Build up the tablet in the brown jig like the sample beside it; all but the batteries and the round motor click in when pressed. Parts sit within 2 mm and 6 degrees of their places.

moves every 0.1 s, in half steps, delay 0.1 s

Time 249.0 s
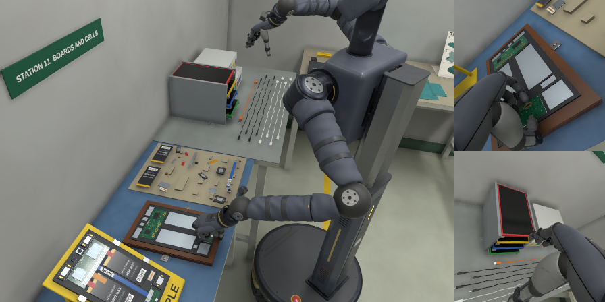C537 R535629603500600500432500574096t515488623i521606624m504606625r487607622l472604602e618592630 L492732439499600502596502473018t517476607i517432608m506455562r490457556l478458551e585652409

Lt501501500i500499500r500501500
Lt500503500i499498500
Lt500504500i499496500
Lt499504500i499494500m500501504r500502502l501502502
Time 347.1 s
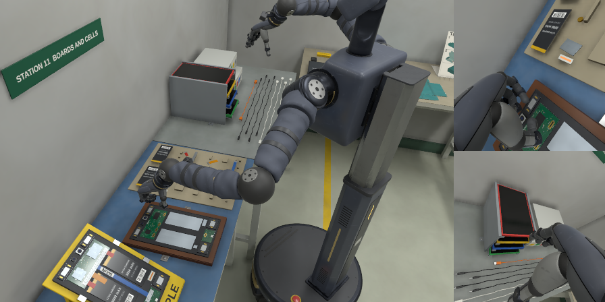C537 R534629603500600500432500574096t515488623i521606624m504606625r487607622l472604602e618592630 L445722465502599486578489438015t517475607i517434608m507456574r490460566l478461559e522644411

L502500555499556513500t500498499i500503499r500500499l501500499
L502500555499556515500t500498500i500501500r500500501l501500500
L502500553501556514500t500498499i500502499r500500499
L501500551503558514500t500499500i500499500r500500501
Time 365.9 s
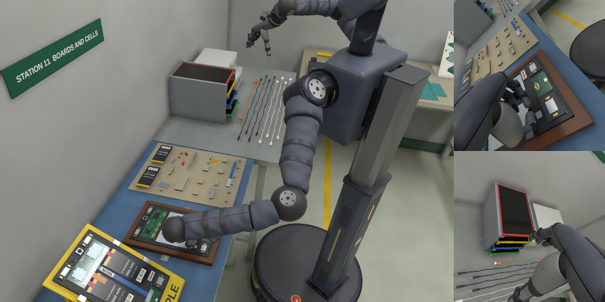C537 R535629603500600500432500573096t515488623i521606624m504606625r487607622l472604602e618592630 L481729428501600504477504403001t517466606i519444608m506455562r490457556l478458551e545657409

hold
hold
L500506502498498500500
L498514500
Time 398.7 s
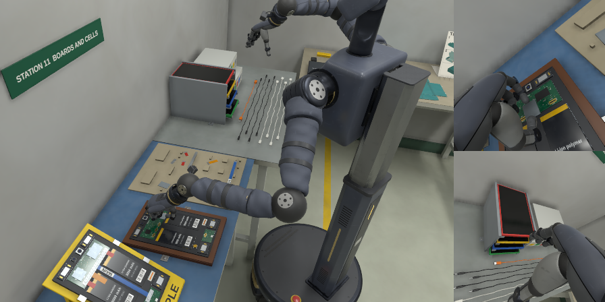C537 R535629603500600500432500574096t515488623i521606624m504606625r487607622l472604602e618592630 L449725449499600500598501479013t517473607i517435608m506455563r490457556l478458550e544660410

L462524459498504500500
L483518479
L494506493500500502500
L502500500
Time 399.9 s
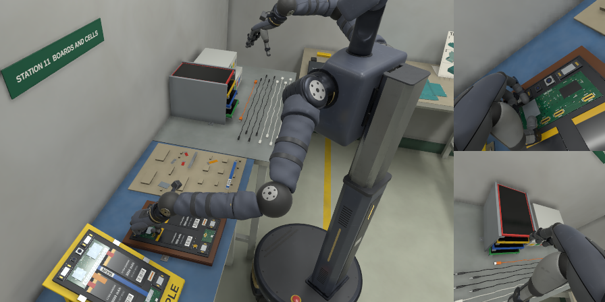C537 R534629603500600500432500574096t515488623i521606624m504606625r487607622l472604602e618592630 L440731440502600506597499477013t517473607i517435608m506455563r490457556l478458550e535657411

hold
Lt500498499i501503499
Lt500501500i500501500
Lt500502500i500498500
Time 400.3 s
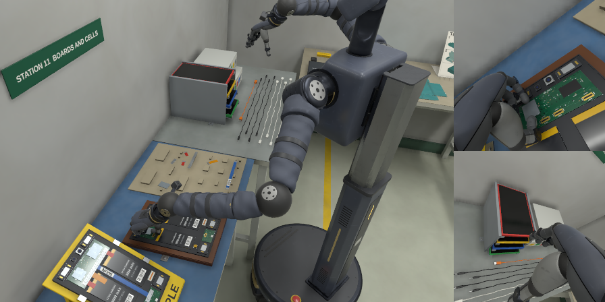C537 R534629603500600500432500574096t515488623i521606624m504606625r487607622l472604602e618592630 L440731440502600506597499477013t517473607i518434608m506455563r490457556l478458550e535657411

Lt500503500i500497500
Lt499504500i499495500
Lm500501505r500501502l500501501
Lt500502500m500500506r500502506l501502505
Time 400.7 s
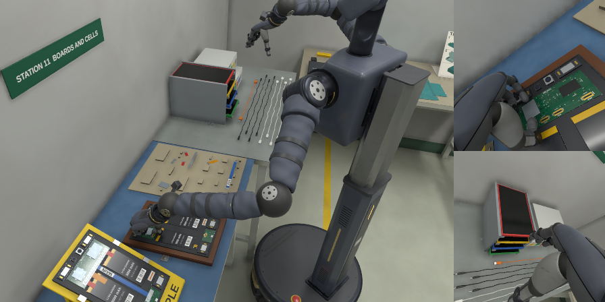C537 R535629603500600500432500574096t515488623i521606624m504606625r487607622l472604602e618592630 L441731440502600506597499477019t517477607i517430609m506455563r490457556l478458550e535657411

Li500499499m500500506r500502504l500502504
Lm500500506r500502507l501502506
Lm500501505
Lr500501505l501500504
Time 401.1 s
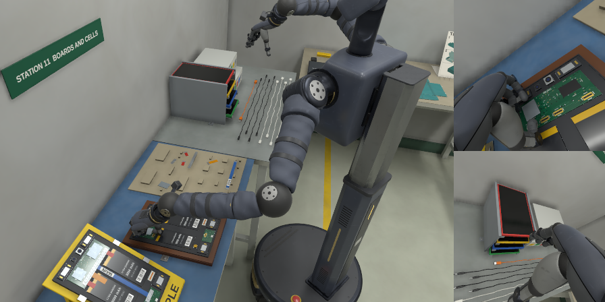C537 R535629603500600500432500574096t515488623i521606624m504606625r487607622l472604602e618592630 L441731440502600506597499477020t517478607i517429608m506456572r490460563l478461556e535657411

Lr500500502l500500502
Lm500500501
L500496500t500501500i500498500
L500492500
L500492500497496503500
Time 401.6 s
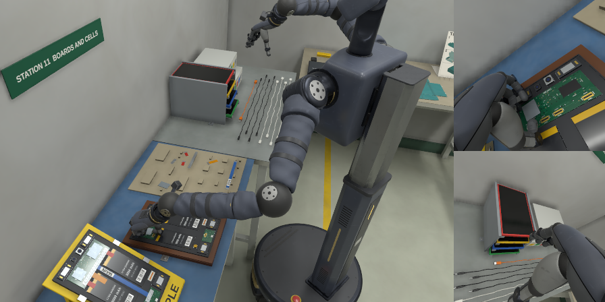C537 R534629603500600500432500574096t515488623i521606624m504606625r487607622l472604602e618592630 L441731440502600506597499477020t517478607i517428608m506457574r490460566l478461559e535656411

L500496500489490507500
L500498500490488509500
hold
hold
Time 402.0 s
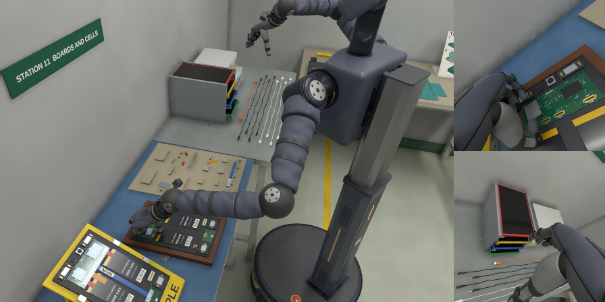C537 R535629603500600500432500574096t515488623i521606624m504606625r487607622l472604602e618592630 L440730440498600501598502483022t517479607i517427608m506457574r490460566l478461559e538658411

hold
L498506500500500498500
L498512502
hold
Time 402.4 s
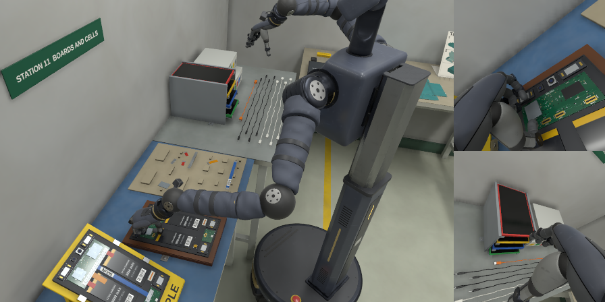C537 R535629603500600500432500574096t515488623i521606624m504606625r487607622l472604602e618592630 L440730440498600501599502484022t517479607i517427608m506457574r490460566l478461559e538659411

L502504500
hold
hold
Lt500495500i500504500
Li500505500
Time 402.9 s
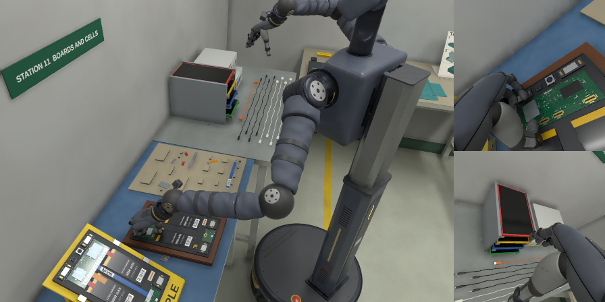C537 R535629603500600500432500574096t515488623i521606624m504606625r487607622l472604602e618592630 L440732440498600500599502484022t517479607i517427608m506457574r490460566l478461559e537659412

Li500505500
Li501505500
Lt500499500i500505500
Lt501498500i501505500
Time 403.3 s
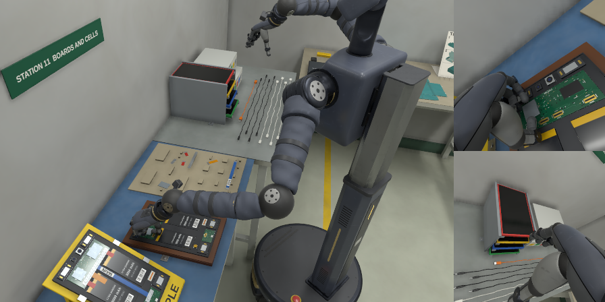C537 R535629603500600500432500574096t515488623i521606624m504606625r487607622l472604602e618592630 L440732440498600500599502484013t517474607i517434608m506457574r490460566l478461559e537659412

Li500502500
Lt500499499i500502499m500500499
Lt500497498i501504498m500500497r500500497l501499498
hold
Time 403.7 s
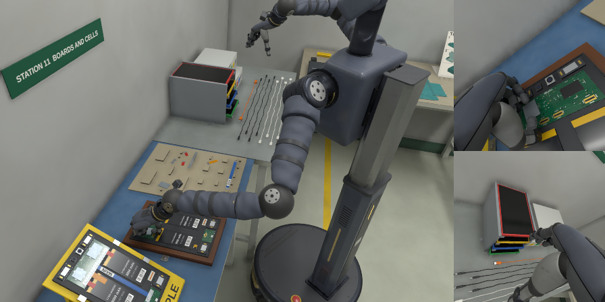C537 R535629603500600500432500574096t515488623i521606624m504606625r487607622l472604602e618592630 L440732440498600500599502484013t517474607i517435608m506457574r490460566l478461559e537659412

Lt500495498i501506498m500500497r500500497l501499497
Lm500500497r500500497
Lm500500497r500500497l500500498
Lm500500497r500500497l500500498
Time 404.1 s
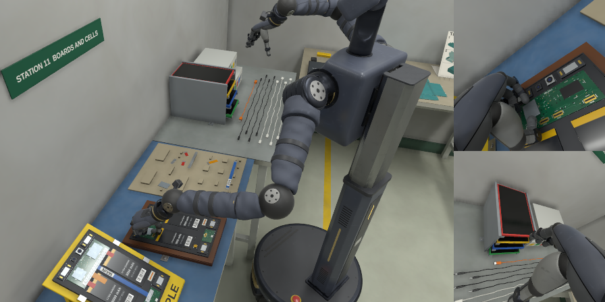C537 R535629603500600500432500574096t515488623i521606624m504606625r487607622l472604602e618592630 L440732440498600500599502484012t517473607i518435608m506457570r490460562l479460556e537659412

hold
L500498500m500500497r500499497l500499498
L500492500
L500484500m500500497l500499498
Lm500499498r499499498l500499498
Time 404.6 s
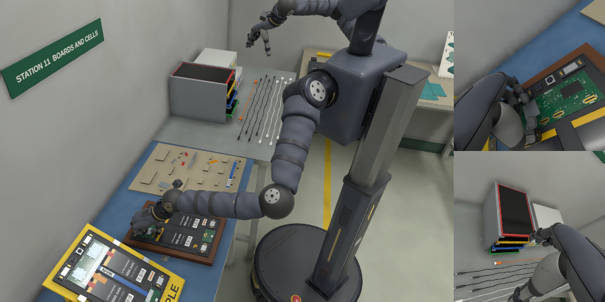C537 R534629603500600500432500574096t515488623i521606624m504606625r487607622l472604602e618592630 L440731440498600500599502484012t517473607i518435608m506457566r490459558l479459553e537659412

L500494500
hold
Lm500499499r500498499
L500500500500502500500
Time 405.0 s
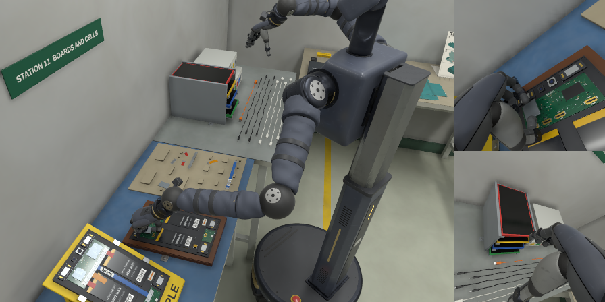C537 R535629603500600500432500574096t515488623i521606624m504606625r487607622l472604602e618592630 L440729440499600500599502484013t517473607i518435608m506456564r490458556l478458551e538659411

L500504500502510498500e486480493
L498506500505514495500
L498508498503510497500
L500508500502504500500
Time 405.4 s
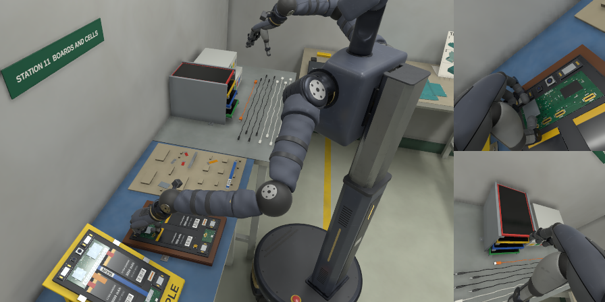C537 R535629603500600500432500574096t515488623i521606624m504606625r487607622l472604602e618592630 L440730440501600502597500477013t517473607i518435608m506455563r490457556l478458551e535655410

hold
L500500500
L500500500
hold
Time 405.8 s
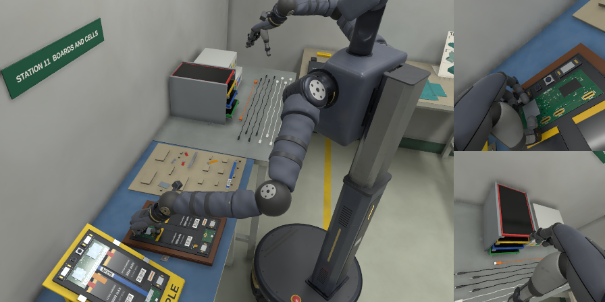C537 R535629603500600500432500574096t515488623i521606624m504606625r487607622l472604602e618592630 L440731440501600503597500476013t517473607i518435608m506455563r490457556l478458551e534655410

Lt500497499i501505498
Lt500499499i500502499
Lt500501500i500499500
Lt500502500i500498500
